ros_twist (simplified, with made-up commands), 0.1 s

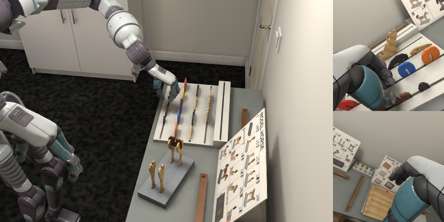R 600 -478 532, 1 0 -100, 100 0 1, 119, tips 21 -14 152, 30 130 154, 6 130 155. L 612 349 91, 4 1 -100, -99 -14 -4, 15, tips 21 -40 154, 33 -76 155, 9 -76 154. Base. Camera 1032 -919 1152, -24 72 -65, 95 30 -2

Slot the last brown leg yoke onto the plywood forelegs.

right_twist: {linear: {x: 0.000, y: 0.000, z: 0.000}, angular: {x: 0.00, y: 0.00, z: 0.00}}
right_gripper: {position: 0.119}
right_thumb: {thumb_x: 0.000, thumb_y: 0.000, thumb_z: 0.000}
right_index: {index_x: 0.000, index_y: 0.000, index_z: 0.000}
right_middle: {middle_x: 0.000, middle_y: 0.000, middle_z: 0.000}
left_twist: {linear: {x: -0.006, y: 0.004, z: -0.041}, angular: {x: 0.00, y: 0.00, z: 0.00}}
left_gripper: {position: 0.016}
left_thumb: {thumb_x: 0.000, thumb_y: 0.000, thumb_z: 0.000}
left_index: {index_x: 0.000, index_y: 0.000, index_z: 0.000}
left_middle: {middle_x: 0.000, middle_y: 0.000, middle_z: 0.000}
cmd_vel: {linear: {x: 0.000, y: 0.000}, angular: {z: 0.00}}
